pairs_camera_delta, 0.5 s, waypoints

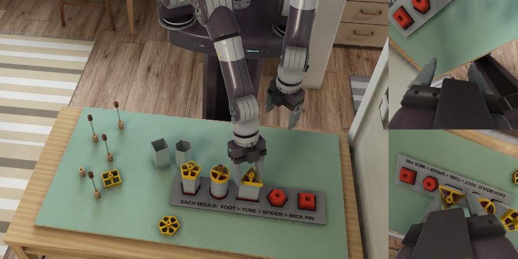R 154 134 1253, 11 85 52, -93 27 -24, 59. L 259 -41 1319, 0 65 76, -65 -58 50, 79. Base. Camera 2018, 0 -65 -76

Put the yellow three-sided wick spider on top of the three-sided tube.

R: position x=+0 y=+2 z=+2 rotation rx=+0.4 ry=+0.0 rz=-0.6 grip=+22 | L: position x=+0 y=+1 z=+0 rotation rx=+0.0 ry=+0.0 rz=+0.0 | base forward=+0 left=+0 turn_left=+0.0
